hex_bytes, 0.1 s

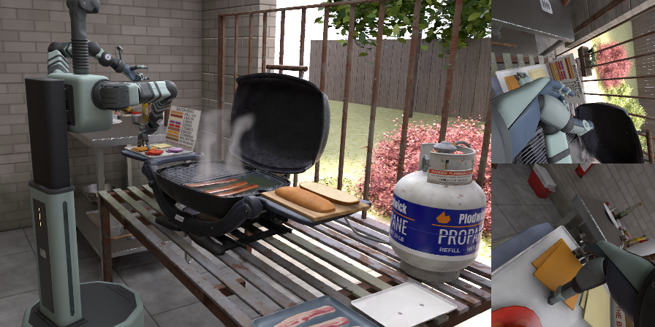R -517 496 2354, -3 100 4, -68 -5 73, 81, tips 13 -10 103, 18 86 105, 3 88 106, -10 83 102. L -485 114 2313, 100 -1 3, 1 -77 -64, 39, tips 12 -4 104, 13 -74 105, 6 -37 62, -8 -34 55. Base. Camera 772, 1 24 97, 100 -2 0

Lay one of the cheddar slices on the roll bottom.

8008008008008008003837FF8167FF8008008008008008008007E57FE800800800800800800835800800800800800800800800800800800800800800800
